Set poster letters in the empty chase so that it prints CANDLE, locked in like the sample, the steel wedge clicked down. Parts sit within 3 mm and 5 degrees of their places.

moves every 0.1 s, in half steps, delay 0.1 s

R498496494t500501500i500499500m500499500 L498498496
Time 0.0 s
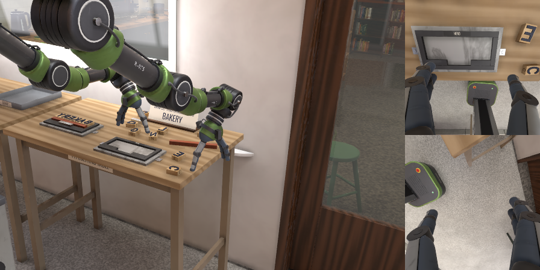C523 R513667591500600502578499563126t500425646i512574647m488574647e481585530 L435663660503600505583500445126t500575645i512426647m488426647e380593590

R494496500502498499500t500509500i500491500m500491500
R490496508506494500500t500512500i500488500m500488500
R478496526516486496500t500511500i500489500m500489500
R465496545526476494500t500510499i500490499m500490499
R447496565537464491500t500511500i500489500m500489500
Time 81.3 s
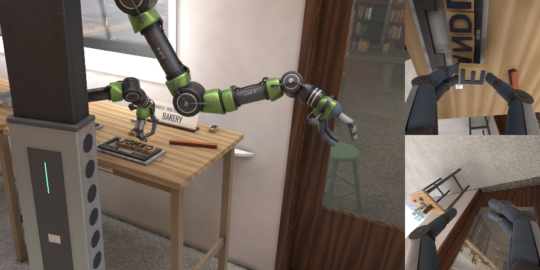C523 R618632568556582490445546570057t500462646i512537646m488536647e494613600 L445677673505600505555493583045t500531645i512469646m488469646e351624638

L343500561501490502500
L356510556501490502500
L375518548501492502500
L408524534
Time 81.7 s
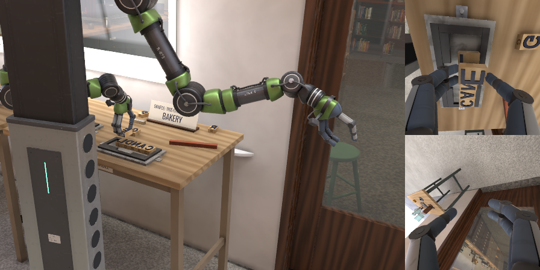C523 R618632568556582490445546570057t500462646i512537646m488536647e494613600 L420678683504600505550493586045t500531645i512469646m488469646e331624631

L441528520503496501500
L472520510502498499500
hold
hold
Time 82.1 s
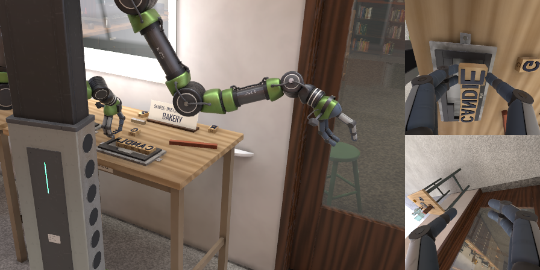C523 R618632568556582490445546570057t500462646i512537646m488536647e494613600 L411682686504600506548493587045t500531645i512469646m488469646e325622626

hold
hold
L497508499499500503500
L498516501500500504500
L498522501
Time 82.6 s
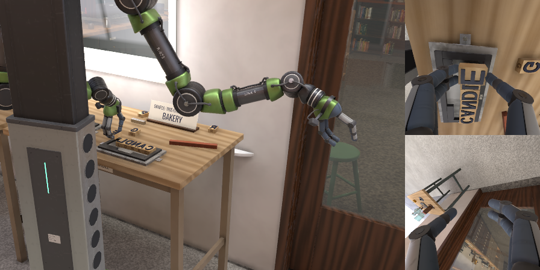C523 R618632568556582490445546570057t500462646i512537646m488536647e494613600 L410682686503600506548493587045t500531645i512469646m488469646e324622626

L500520500
L501516497
L505512496
L503508497
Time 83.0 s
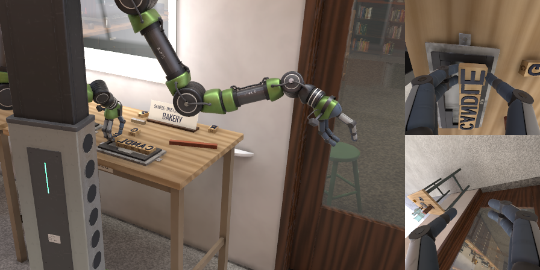C523 R618632568556582490445546570057t500462646i512537646m488536647e494613600 L411686686501600506548494587045t500531645i512469646m488469646e326623627

L501508497
L499512498
L497514499
L498514501
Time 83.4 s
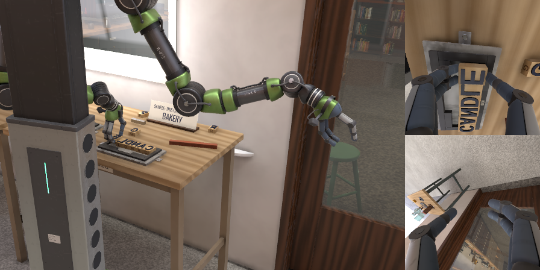C523 R618632568556582490445546570057t500462646i512537646m488536647e494613600 L411688686502600506548494587045t500531645i512469646m488469646e326623627

L499510503
L500508504
Lt500489498i500509498m500509499
Lt500496500i500503500m500503500
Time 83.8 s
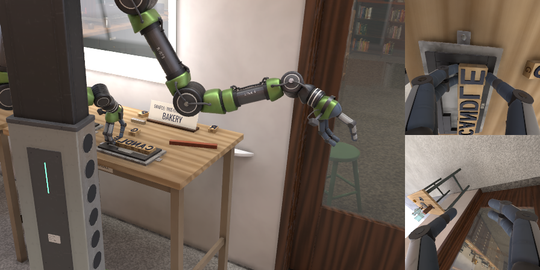C523 R618632568556582490445546570057t500462646i512537646m488536647e494613600 L412690686502600506548494587045t500531645i512469646m488469646e326623627

Lt500501500i500499500m500499500
Lt500502500i500498500m500498500
Lt500503500i500497500m500497500
R497498499 Lt500503500i500497500m500497500
Lt500503500
Li500498500
hold
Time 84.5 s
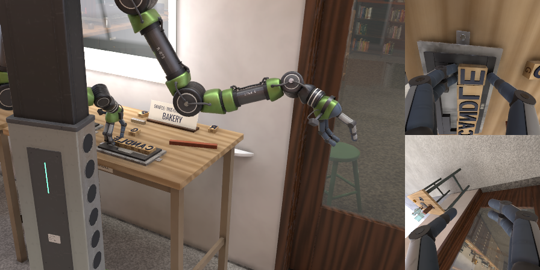C523 R618632568556582490445546570057t500462646i512537646m488536647e494613600 L412690687502600506548494587055t500536645i512465647m488465647e327623627

Lm500499500
hold
Lt500501500m500499500
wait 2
L497488499
L498478501
L503468501499500498500
L513464501500498496500t500496501i500504500m500504500
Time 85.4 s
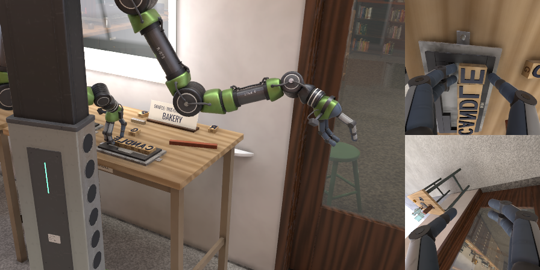C523 R618632568556582490445546570057t500462646i512537646m488536647e494613600 L412688687502600506548494587056t500537645i512464647m488464647e326623627

L541460505504494490500t500490501i500505500m500505500
L573460509508488482500t500495500i500505500m500505500
L610466515510482476500t500495500i500505500m500505500
L637476516508478473500t500497500i500505500m500505500
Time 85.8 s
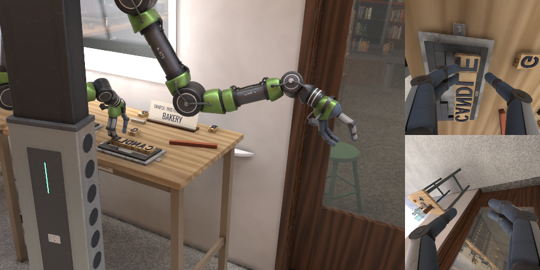C523 R618632567556582490445546570057t500462646i512537646m488536647e494613600 L417682687506599508545490589045t500530646i512468647m488468647e329623629

L653488518503476477500t500499500i500501500m500501500
L662496519496476486500t500495499i500504499m500504499
L665504522489474500500t500499500i500502500m500503500
L661510522486474512500t500495499i500504499m500504499
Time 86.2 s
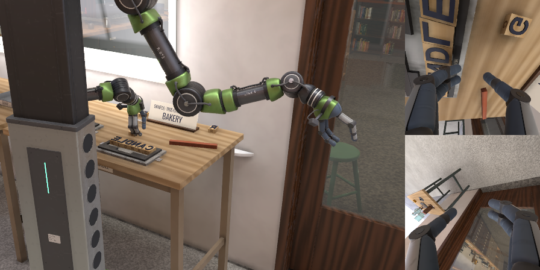C523 R618632568556582490445546570057t500462646i512537646m488536647e494613600 L441680691517598512532483593039t500528645i512472647m488472646e345625637

L647516521483476522500t500501500i500501500m500501500
L626520517484480524500
L589520511487486521500
L552518506493490514500
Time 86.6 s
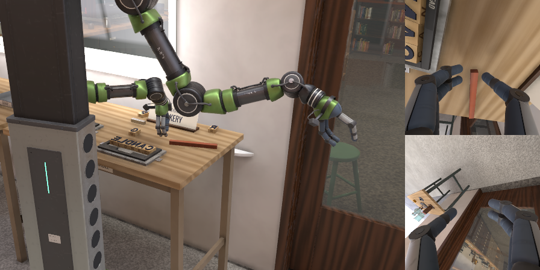C523 R618632568556582490445546570057t500462646i512537646m488536647e494613600 L467683694507600505520494598035t500526645i512474646m488474646e378617648

L520512502
L504506500499498503500
hold
hold
